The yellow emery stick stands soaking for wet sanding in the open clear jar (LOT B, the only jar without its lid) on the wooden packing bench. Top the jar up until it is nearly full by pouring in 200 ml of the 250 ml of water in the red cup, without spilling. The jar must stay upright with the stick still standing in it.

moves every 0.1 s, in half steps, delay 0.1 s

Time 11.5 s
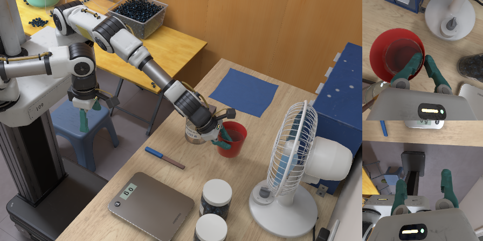C545 R450701441500600500478500402072e373653426 L550737456568573491471516406003e457675508

L458464497494468502500
L462468497490470503500
L464472500488472503500
L466474502486472503500
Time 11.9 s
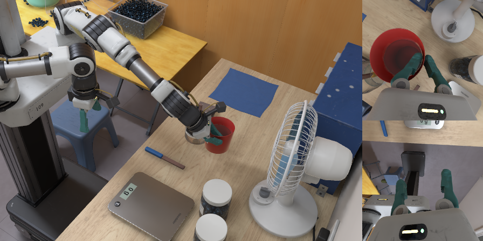C545 R450701441500600500478500402072e373653426 L542731455568574502492510401003e450672504

L468476504484472503500
L469476508484472503500
L471478510484474501500
L473482512484476501500
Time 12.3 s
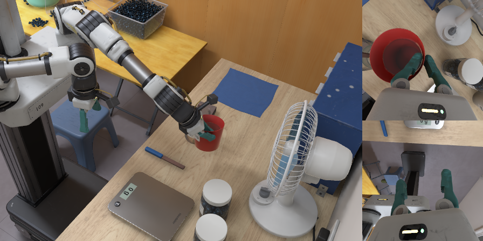C545 R450701441500600500478500402072e373653426 L536726455565575507511499401003e446668503

L477486512486480501500
L481488513490484499500
L485492515492488499500
L489496513494492500500
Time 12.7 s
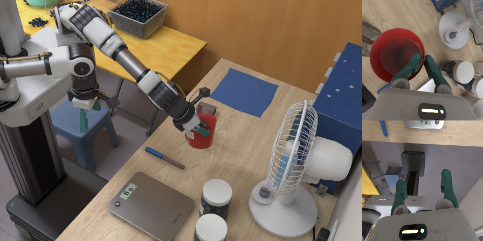C545 R450701441500600500478500402072e373653426 L532724457564576508525489404003e442664503

L495498514498494500500
hold
hold
hold
